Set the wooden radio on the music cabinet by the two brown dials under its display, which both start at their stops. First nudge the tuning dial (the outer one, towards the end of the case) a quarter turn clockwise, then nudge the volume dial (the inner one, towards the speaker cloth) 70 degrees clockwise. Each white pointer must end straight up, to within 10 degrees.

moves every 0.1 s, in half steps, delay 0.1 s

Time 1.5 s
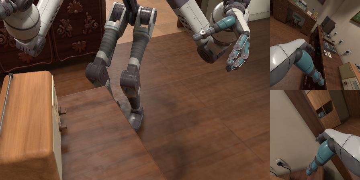C538 R379602440512540409403488481119t521486652i530630654m506630655e373670568 L565605435423545454442481579119t521513652i530370654m506370654e602667552

hold
Li499500500m500502500
Li497500500m500524498
Li494500500m500554482
Li493500499m502565454
Lm503545449
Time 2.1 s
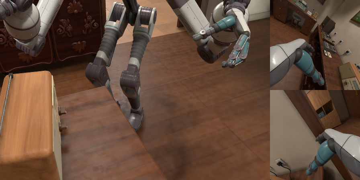C538 R379602440512540409403488481119t521486652i530630654m506630655e374670568 L565605435423545454442481579101t521514652i525371653m506414643e602667552

Lm502518465
hold
Lm500502492
Li500501500m500501495
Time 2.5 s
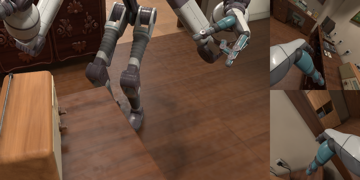C538 R379602440512540409403488481119t521486652i530630654m506630655e374670568 L565605435423545454442481579083t521514652i522374654m508445598e602667552

L489506492502504499500t500497501i500504501
L473516482504508498500t500493501i499506500
L450526469507514496500t500490501i499506499
L430532460511518495500t500490500i500505498
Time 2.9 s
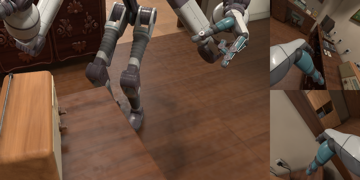C538 R379602440512540409403488481119t521486652i530630654m506630655e374670568 L562607433422546458445480581073t522508653i521384657m508446593e603665550

L415532456512522494500t500490500
L404532457517522494500t500490500i500504499
L398528463521522496500t500490500i500507500
L392522465521520498500t500489500i500510500
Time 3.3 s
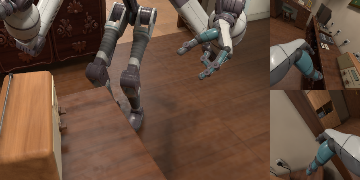C538 R379602440512540409403487481119t521486652i530630654m506630655e374670567 L544613425419553475456474586057t522495653i522390654m508446593e606658537

L392522470524518499500t500489500i500510500
L390522474527516500500t500489500i500510500e477466408
L391522475527514500500t500490500i500510500e464474408
L389524476528514501500t500491500i501511500
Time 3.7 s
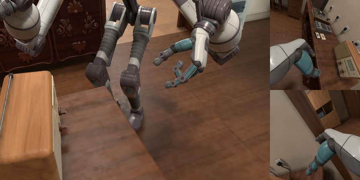C538 R379602440512540409403487481119t521486652i530630654m506630655e374670567 L522618420417556495467459585036t522482653i522403655m508446593e603651519

L391528475528512501500t500491500i501511500
L391532475529510503500t500491500i501511500
R500500500 L392536477530508502500t500491500i501506500
L394540478530506502500t500491500i500504500
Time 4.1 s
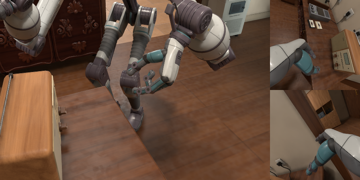C538 R379602440512540409403487481119t521486652i530630654m506630655e374670567 L500624416416554513475442577018t521470653i523417655m508446593e590649503

L398542476529504503500t500497500i500504500
L403544478526504502500t500497500i500503500
L415542479523504502500t500496499i500504499m500500499
L427540481521502502500t501488497i502511497m500500496
